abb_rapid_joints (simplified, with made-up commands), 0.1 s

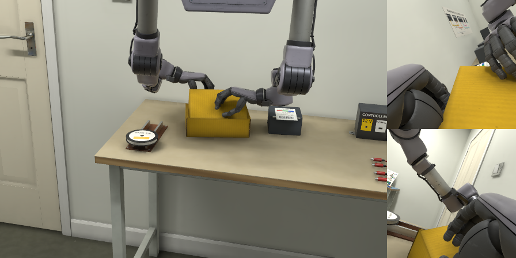R joints -20 -3 98 78 -77 -84, 254 -8 103, -2 68 -73, 36 69 63, 21, tips 16 29 123, 22 64 125, 5 66 124, -13 68 122, -33 72 109. L joints 5 3 59 -105 75 81, 394 45 99, -6 -51 -86, -30 83 -47, 7, tips 14 -36 124, 21 -58 125, 5 -58 125, -12 -58 122, -31 -59 110. Torso joints 621. Base. Camera -1486 42 777, 92 3 -40, 4 -100 3
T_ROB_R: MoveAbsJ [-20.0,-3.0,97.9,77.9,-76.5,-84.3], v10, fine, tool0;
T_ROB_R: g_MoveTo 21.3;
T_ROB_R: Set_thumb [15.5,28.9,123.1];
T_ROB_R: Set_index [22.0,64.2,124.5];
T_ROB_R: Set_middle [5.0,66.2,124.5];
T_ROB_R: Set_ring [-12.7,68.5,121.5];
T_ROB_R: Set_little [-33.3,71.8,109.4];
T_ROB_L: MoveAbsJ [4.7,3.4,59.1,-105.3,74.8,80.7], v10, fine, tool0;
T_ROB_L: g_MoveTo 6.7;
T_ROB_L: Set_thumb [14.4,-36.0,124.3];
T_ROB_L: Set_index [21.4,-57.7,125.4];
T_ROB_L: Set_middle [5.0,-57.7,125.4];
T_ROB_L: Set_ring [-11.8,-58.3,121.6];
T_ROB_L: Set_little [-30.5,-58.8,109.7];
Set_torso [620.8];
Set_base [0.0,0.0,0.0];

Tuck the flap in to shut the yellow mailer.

T_ROB_R: MoveAbsJ [-17.2,-3.5,95.3,74.6,-78.2,-74.3], v150, fine, tool0;
T_ROB_R: g_MoveTo 6.5;
T_ROB_R: Set_thumb [15.7,35.3,121.4];
T_ROB_R: Set_index [22.0,63.2,124.0];
T_ROB_R: Set_middle [5.0,65.7,124.6];
T_ROB_R: Set_ring [-12.9,68.5,121.5];
T_ROB_R: Set_little [-32.7,69.0,109.4];
T_ROB_L: MoveAbsJ [5.1,3.3,57.9,-105.2,74.1,80.0], v50, fine, tool0;
T_ROB_L: Set_thumb [17.5,-36.0,123.8];
T_ROB_L: Set_index [21.3,-57.8,125.9];
T_ROB_L: Set_middle [5.0,-57.5,125.4];
T_ROB_L: Set_ring [-12.0,-58.2,121.7];
T_ROB_L: Set_little [-30.8,-59.5,109.7];
Set_base [0.0,0.2,0.0];
